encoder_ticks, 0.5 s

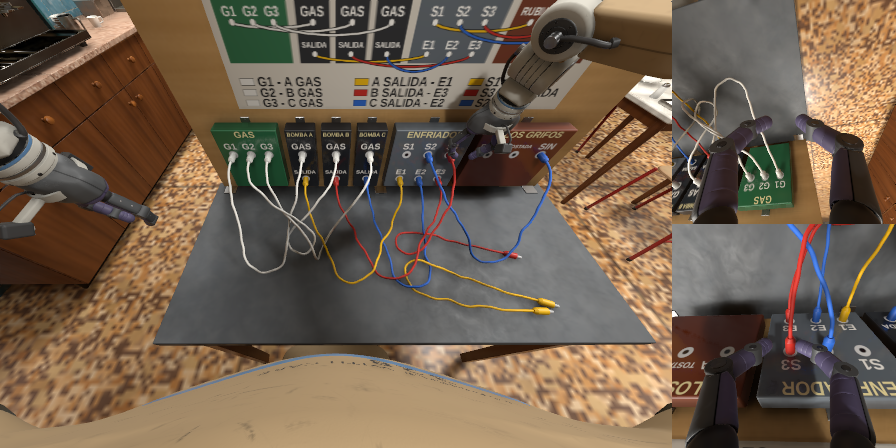R joints 112 26 -119 64 -67 14 43, 572 -328 205, 30 -3 -95, 8 100 -1, 27, tips 0 -22 146, 0 21 146. L joints 142 62 -123 130 -79 16 55, 340 363 241, 21 -4 -98, 17 99 0, 27, tips 0 22 146, 0 -22 146. Torso joints 527. Base. Head 0 54. Camera 93 1 566, 58 0 -81, 0 -100 0
3326,2347,693,2772,1282,2202,2541,27,0,-22,146,0,21,146,3663,2751,650,3524,1154,2228,2673,27,0,22,146,0,-22,146,527,0,0,2048,2047,2663

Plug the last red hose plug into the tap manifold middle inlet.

3331,2457,702,3011,1193,2027,3023,27,0,-22,146,0,21,146,3661,2751,649,3524,1155,2226,2673,27,0,22,146,0,-22,146,528,0,0,2048,2046,2662
